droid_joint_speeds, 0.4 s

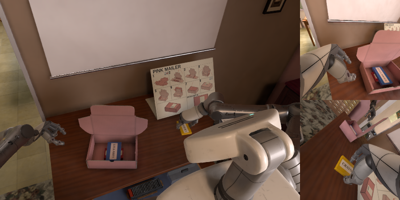R joints 41 71 -59 121 76 -39 -31, 567 -241 844, 24 -2 -97, 16 99 2, 33, tips 13 15 134, 16 82 135, 7 47 69, -11 45 61. L joints 44 83 -55 102 121 -32 10, 622 357 932, -12 -62 -77, -98 19 0, 23, tips 14 -23 134, 17 -78 136, 7 -47 80, -11 -43 71. Torso joints 710. Base. Camera -63 258 1745, 67 -30 -68, -36 -93 6

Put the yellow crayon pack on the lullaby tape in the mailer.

[-0.19, -0.29, 0.02, 0.54, -1.02, -0.41, 1.06, 0.83, 0.000, 0.000, 0.000, 0.000, 0.000, 0.000, 0.000, 0.000, 0.000, 0.000, 0.005, -0.002, 0.00, 0.00, 0.00, 0.00, 0.00, 0.00, 0.00, 0.77, 0.000, 0.000, 0.000, 0.000, 0.000, 0.000, 0.000, 0.000, 0.000, 0.000, 0.000, 0.000, 0.000, 0.000, 0.000, 0.000]
